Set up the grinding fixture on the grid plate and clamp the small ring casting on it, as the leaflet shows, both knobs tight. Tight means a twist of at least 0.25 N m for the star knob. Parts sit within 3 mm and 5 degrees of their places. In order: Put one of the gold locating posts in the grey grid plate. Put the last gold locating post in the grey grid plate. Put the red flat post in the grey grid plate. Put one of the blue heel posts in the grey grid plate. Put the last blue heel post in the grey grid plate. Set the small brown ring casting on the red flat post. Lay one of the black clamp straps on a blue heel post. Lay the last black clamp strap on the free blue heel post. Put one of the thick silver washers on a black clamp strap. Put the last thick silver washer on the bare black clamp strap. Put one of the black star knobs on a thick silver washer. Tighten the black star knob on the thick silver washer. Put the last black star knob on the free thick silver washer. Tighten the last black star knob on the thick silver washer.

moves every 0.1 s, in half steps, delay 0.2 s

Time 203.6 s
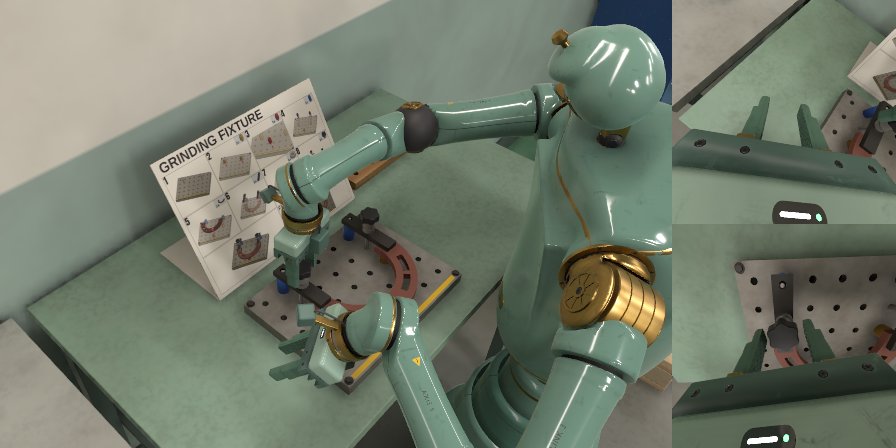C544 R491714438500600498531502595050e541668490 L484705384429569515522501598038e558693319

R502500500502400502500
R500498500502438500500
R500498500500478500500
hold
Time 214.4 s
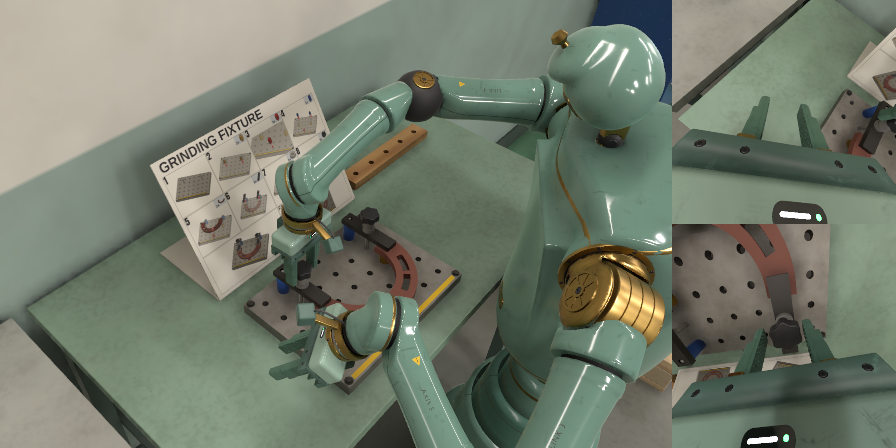C544 R491714439500600498440498420048e541650491 L484705384429569515522501598038e558693319

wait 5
R502502500
hold
hold
hold
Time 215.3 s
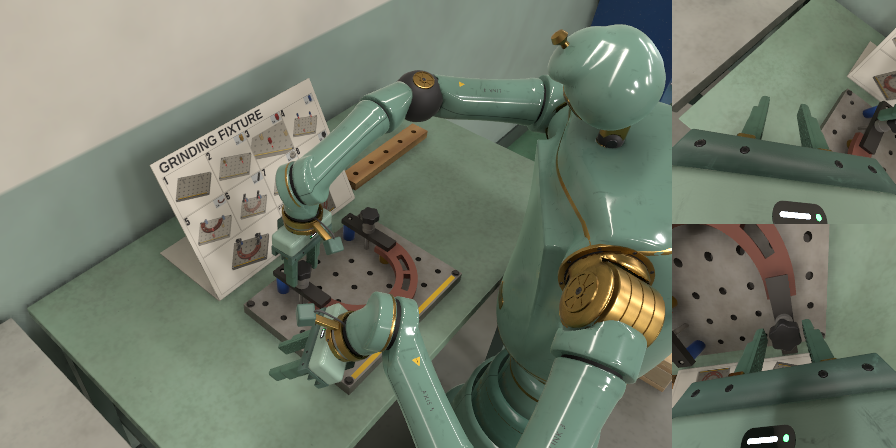C544 R491715439499600498440498420048e541650491 L484705384429569515522501598038e558693319

R500466502
R500436502
R502434500
R502446500
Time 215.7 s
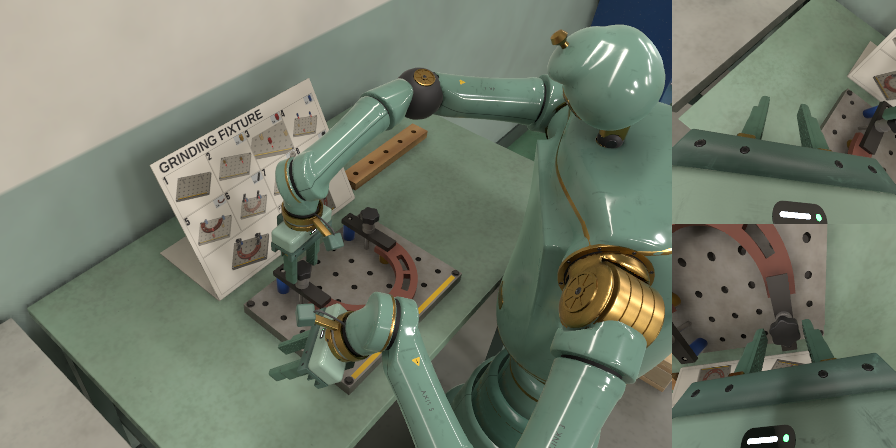C544 R491708439499600498440498420048e541646492 L484705384429569515522501598038e558693319

R500440500
R500430500502500500532
R502422500
R502426500500502500500e508474490
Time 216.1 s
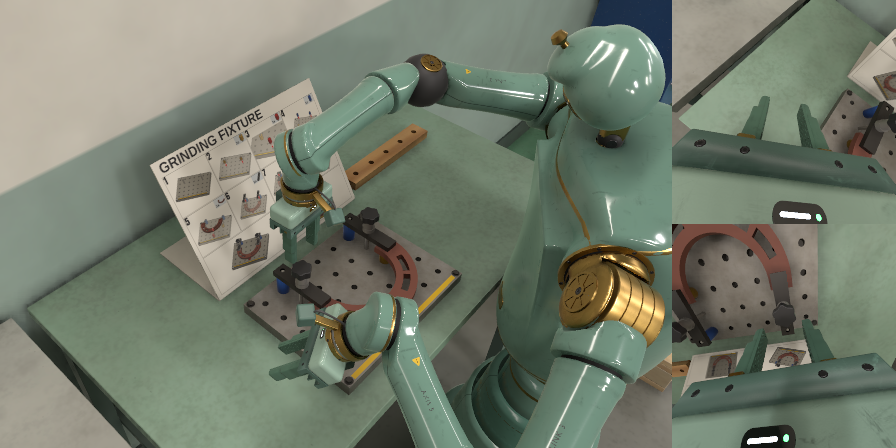C544 R491695439499600498440498420053e543639490 L484705384429569515522501598038e558693319

R502454502
hold
hold
hold
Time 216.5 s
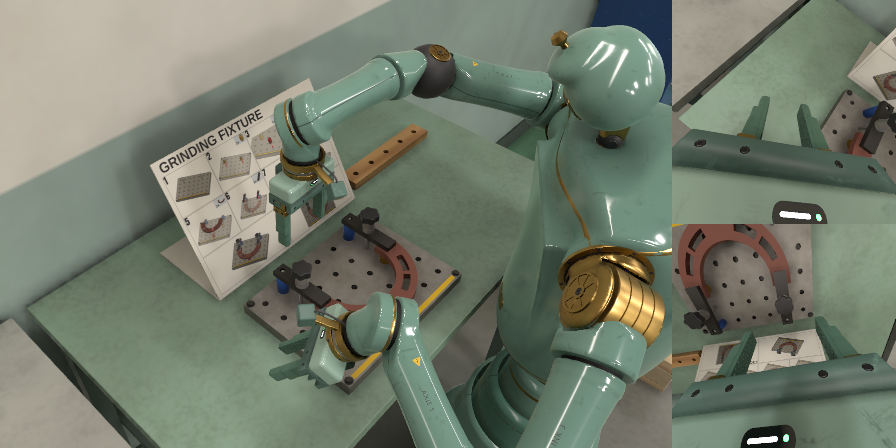C544 R491685439499600498439498420080e544636489 L484705384429569515522501598038e558693319

hold
hold
hold
hold
